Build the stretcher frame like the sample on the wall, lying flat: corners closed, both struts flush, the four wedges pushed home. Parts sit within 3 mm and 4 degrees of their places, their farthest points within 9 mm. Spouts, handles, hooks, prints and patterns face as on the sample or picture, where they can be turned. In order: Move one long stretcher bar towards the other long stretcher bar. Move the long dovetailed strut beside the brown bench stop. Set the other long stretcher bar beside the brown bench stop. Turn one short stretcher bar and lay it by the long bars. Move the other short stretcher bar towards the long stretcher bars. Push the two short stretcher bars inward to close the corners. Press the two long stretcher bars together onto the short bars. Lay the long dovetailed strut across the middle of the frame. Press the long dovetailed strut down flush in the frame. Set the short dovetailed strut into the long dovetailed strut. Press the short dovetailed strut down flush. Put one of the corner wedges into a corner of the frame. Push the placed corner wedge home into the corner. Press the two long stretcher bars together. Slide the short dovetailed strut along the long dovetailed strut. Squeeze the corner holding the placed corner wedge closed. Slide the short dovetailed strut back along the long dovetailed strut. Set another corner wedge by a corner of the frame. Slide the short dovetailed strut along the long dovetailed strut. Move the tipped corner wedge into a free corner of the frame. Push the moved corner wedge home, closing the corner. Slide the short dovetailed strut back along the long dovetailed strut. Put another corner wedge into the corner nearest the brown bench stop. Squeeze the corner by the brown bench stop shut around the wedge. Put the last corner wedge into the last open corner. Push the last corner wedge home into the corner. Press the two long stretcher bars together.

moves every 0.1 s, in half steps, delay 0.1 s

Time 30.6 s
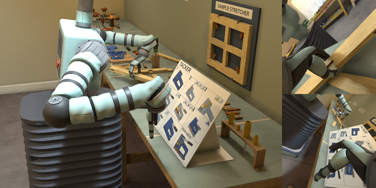C522 R509641513500600500508501600081t513490603i518589604m503590605e441606473 L490662713500600500572500570035t512485604i517438605m503438605e438610734

L455504451498534500500e489490504
L455502451498534502500
L455502451498534502500
L456502453498534500500
L460502458498532500500e502494500
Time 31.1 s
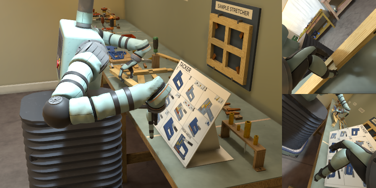C522 R509641513500600500508500600081t513490603i518589604m503590605e441606473 L478663700500600499591500542035t512485604i517438605m503438605e435609734

L468500469498524502500e506492501
L479498479500514502500e504498501
L489498490500506500500
L496498497
hold
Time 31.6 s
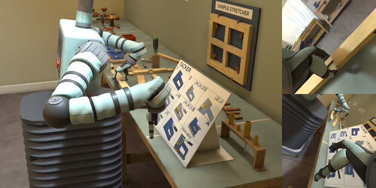C522 R509641513500600500508500600081t513490603i518589604m503590605e441606473 L472664693500600498596500527035t512485604i517438605m503438605e435609734

hold
L496510501t502481496i500512498
L496524501500500498500
L496530499
L496530499
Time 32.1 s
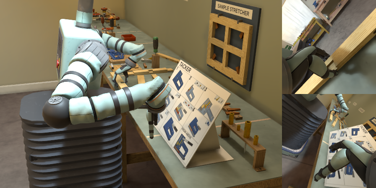C522 R509641513500600500508500600081t513490603i518589604m503590605e441606473 L471668693500600498596500527035t512485604i518438605m503438605e434611734

L498524500
L498514500
L498504500
hold
hold
Lt501490499i500506499m500504499
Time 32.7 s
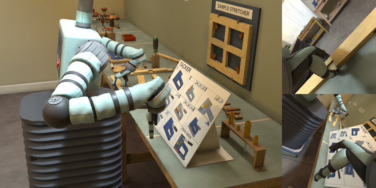C522 R509641513500600500508500600081t513490603i518589604m503590605e441606473 L471673693501600498596500527035t513485604i518438605m503438605e433615732

Lt499500500i500500501m500501500
Lt500501500i500499500m500499500
Lt500501500i500498500m500498500
Lt500501500i500498500m500497500
Lt500502500i500497500m500497500
L498500500t500508500i500490500m500492500
Lt500507500i500488499
Lt500504500i500488499
Li500496500
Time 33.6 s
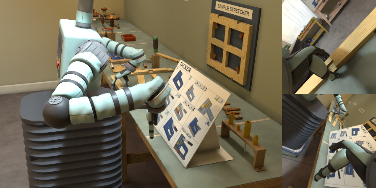C522 R509641513500600500508500600081t513490603i518589604m503590605e441606473 L471673693500600498596500527051t512493605i518429606m503429605e433615732

Li500501500
Lt501501500i500503500
hold
Lm501500500
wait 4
L498490502
L498478502t500500499
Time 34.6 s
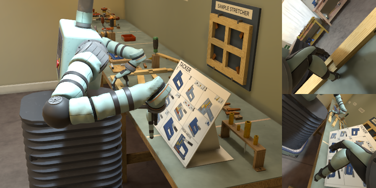C522 R509641513500600500508500600081t513490603i518589604m503590605e441606473 L471673693501600498596500527054t513494605i518427605m504428605e433615732

L498462500
L498450500t500499500
L498450500
L498458500
L498472500
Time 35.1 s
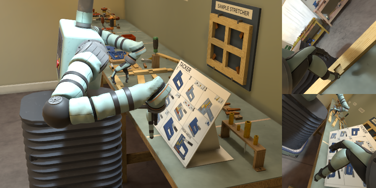C522 R509641513500600500508500600081t513490603i518589604m503590605e441606473 L471662693501600499596499527054t513494604i518427605m504428605e434607735

L500486500t500501500
hold
L498498502
hold
L500498500500496500500
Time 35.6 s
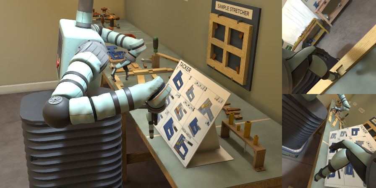C522 R509641513500600500508500600081t513490603i518589604m503590605e441606473 L471660693501600498596500527054t513494604i518427605m504428605e435604735

L506498503500490500500
L511498506500480500500
L515498506502470500500e494508499
L519498507502466500500t500499500i500501500
L521498507500464498500
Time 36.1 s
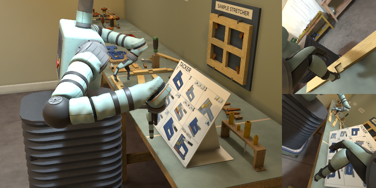C522 R509641513500600500508500600081t513490603i518589604m503590605e441606473 L474660695500600499590500544054t513494604i518427605m504428605e434605735

L523498507500462498500
L523498509500464500500
L521496509500464500500
L521496507500462500500
L521498507500462498500
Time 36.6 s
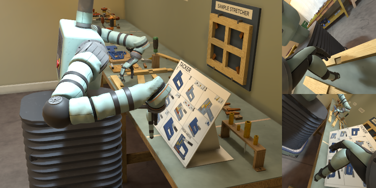C522 R509641513500600500508500600081t513490603i518589604m503590605e441606473 L481659697500600500568500573053t513494604i518428605m504428605e432605735

L521498507500464498500
L521498507500464500500
L521498507500462500500
L523496509500464498500
L523496509500464498500
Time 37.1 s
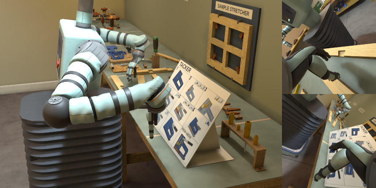C522 R509641513500600500508500600081t513490603i518589604m503590605e441606473 L488660699501600500538500592053t513494604i518428605m504428605e430606735

L521498507500462500500
L521498507500462500500
L521498509500464498500
L521498507500464498500e490508499
L521496507500464500500i500501500m500501500
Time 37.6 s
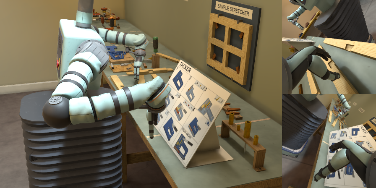C522 R509641513500600500508500600081t513490603i518589604m503590605e441606473 L494660701501600501504499600053t513494604i518428605m504428605e427606735

L521496507500464500500
L523496507500462498500
L521498507500462498500
L521498509500464500500t500499500
L521496509500464500500
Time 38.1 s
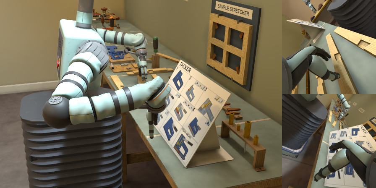C522 R509641513500600500508500600081t513490603i518589604m503590605e441606473 L501660703500600501468500595052t513493604i518428605m504428605e425606735

L521496507500462498500
L521498507500462498500
L521498507500464500500
L521498507500464500500
L523496507500462498500
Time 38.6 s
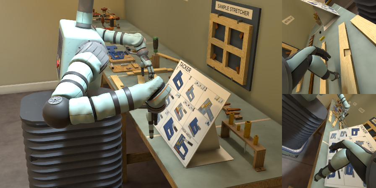C522 R509641513500600500508500600081t513490603i518589604m503590605e441606473 L507660706500600501437499578052t513493604i518428605m504429605e424605735

L523496507498462498500
L521496507500464500500i500501500
L521496507500464500500
L521498507500464498500
L523498507500462498500
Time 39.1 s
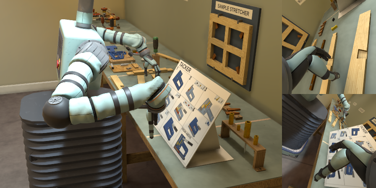C522 R509641513500600500508500600081t513490603i518589604m503590605e441606473 L514659708500600500414500551051t513493604i518429605m504429605e425604736

L521496507500462500500t500499500m500501500
L521496509500464500500
L521498507500464500500
L521498507500462498500
L521496507500462498500
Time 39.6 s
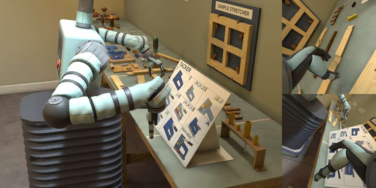C522 R509641513500600500508500600081t513490603i518589604m503590605e441606473 L520660710499600500402499521050t513492604i518429605m504429605e428605736

L521496507500462500500
L521496507500464500500e524528491
L521498507500464498500
L517496507500470498500
L511496506500478500500
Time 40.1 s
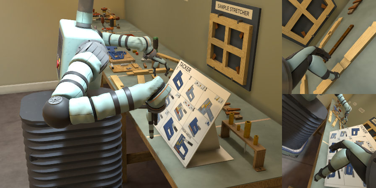C522 R509641513500600500508500600081t513490603i518589604m503590605e441606473 L526659712500600500401500486050t513492604i518429605m504429605e433611734

L506496503500486500500
L502498500
hold
hold
L496518499
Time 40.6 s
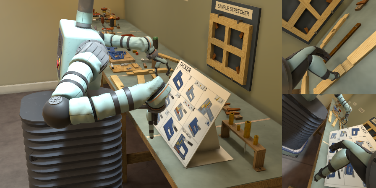C522 R509641513500600500508500600081t513490603i518589604m503590605e441606473 L529659713500600500403500474050t513492604i518429605m504429605e436613733

L496538501
L496542501
L496538499
L496534501
L498526500
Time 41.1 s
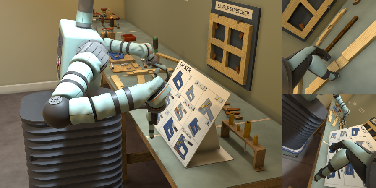C522 R509641513500600500508500600081t513490603i518589604m503590605e441606473 L528669713500600500403500475050t513492604i518429605m504429605e435618731

L498514500
hold
L498498500
Lt500497500i500504500m500503500
Lt500495500i500506500m500505500
Lt500495500m500505500
